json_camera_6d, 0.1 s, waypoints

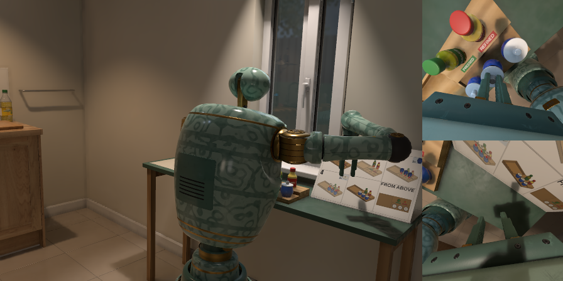R 547 132 1481, -4 99 16, 100 3 3, 35. L 287 154 1676, -2 98 17, -23 16 -96, 13. Base. Camera 1314, 3 -98 -17
{"right": {"position": [0.547, 0.132, 1.481], "rotation": [-0.024, -0.164, 0.986, 0.999, 0.033, 0.030], "gripper": 0.035}, "left": {"position": [0.287, 0.154, 1.676], "rotation": [0.973, 0.064, -0.223, -0.231, 0.164, -0.959], "gripper": 0.013}, "base": [0.000, 0.000, 0.000]}

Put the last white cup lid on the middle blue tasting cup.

{"right": {"position": [0.547, 0.132, 1.481], "rotation": [-0.030, -0.166, 0.986, 0.999, 0.034, 0.036], "gripper": 0.035}, "left": {"position": [0.287, 0.160, 1.675], "rotation": [0.972, 0.068, -0.225, -0.234, 0.169, -0.957], "gripper": 0.008}, "base": [0.000, 0.000, 0.000]}
